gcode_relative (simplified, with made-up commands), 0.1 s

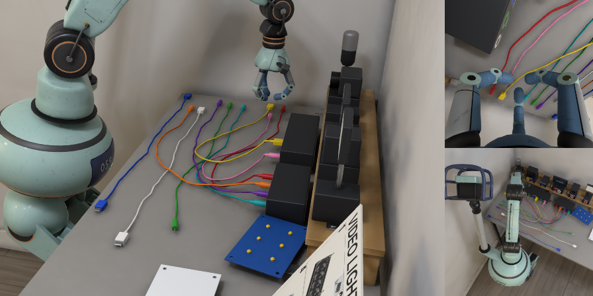R 439 209 89, 0 0 -100, -100 2 0, 22, tips 0 -19 133, 16 10 133, -16 9 132. Base. Camera 602 -1222 652, -18 88 -45, 98 22 3

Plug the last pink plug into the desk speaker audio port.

G91 G1 X0.7 Y10.1 Z0.3 A-0.1 B0.0 C2.3 S22.5
